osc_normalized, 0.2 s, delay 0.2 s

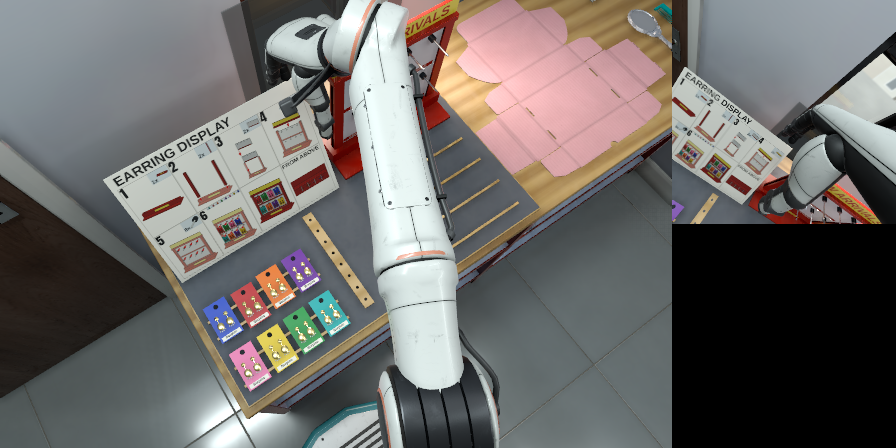R 759 -248 379, 1 0 -100, 100 6 1, 118, tips 22 -3 177, 33 138 180, 8 133 181, -15 60 126, -32 69 140. Base. Camera 309 -17 1096, 30 -20 -93, -56 -83 0

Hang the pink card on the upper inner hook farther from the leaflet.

[0.000, 0.000, 0.000, 0.000, 0.000, 0.000, -1.00, 0.000, 0.000, 0.000, 0.000, 0.000, 0.000, 0.000, 0.000, 0.000, 0.000, 0.003, -0.013, 0.003, -0.004, 0.009, 0.000, 0.000, 0.000]
